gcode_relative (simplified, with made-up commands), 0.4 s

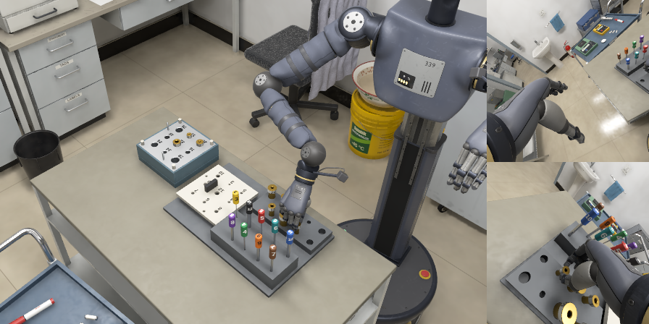R 506 -122 926, 0 0 -100, 99 13 0, 6, tips 15 31 124, 16 60 125, 6 43 72, -10 40 64, -21 39 58. L 458 256 1341, 0 0 -100, -98 19 0, 96, tips 15 12 123, 21 -106 124, 4 -106 125, -13 -107 122, -28 -104 102. Base. Camera 1413 362 2143, -58 -44 -69, -60 80 0

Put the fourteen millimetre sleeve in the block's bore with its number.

T1 G91 G1 X0.9 Y-0.8 Z23.8 A0.0 B0.0 C0.0 S0.0
T1 M100 (thumb) 0.2 -7.3 3.2
T1 M100 (index) -1.0 6.1 3.2
T1 M100 (middle) 0.1 0.3 -3.5
T1 M100 (ring) 0.1 -0.1 -3.6
T1 M100 (little) -0.3 0.0 -3.0
